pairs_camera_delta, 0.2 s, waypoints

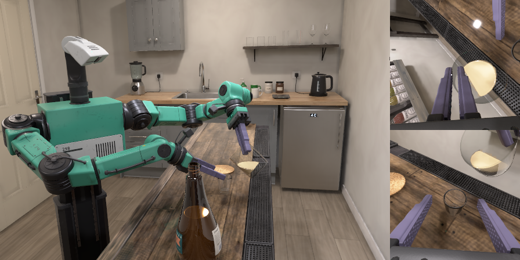R 71 140 1129, 84 39 38, 31 23 -92, 80. L 161 62 1061, 17 85 -50, -35 53 78, 8. Camera 1470, -3 -97 -25

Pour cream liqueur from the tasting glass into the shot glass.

R: position x=+19 y=+26 z=+13 rotation rx=+0.0 ry=+0.0 rz=+0.1 | L: position x=-5 y=+5 z=+4 rotation rx=-0.8 ry=+0.4 rz=-1.5 grip=-8
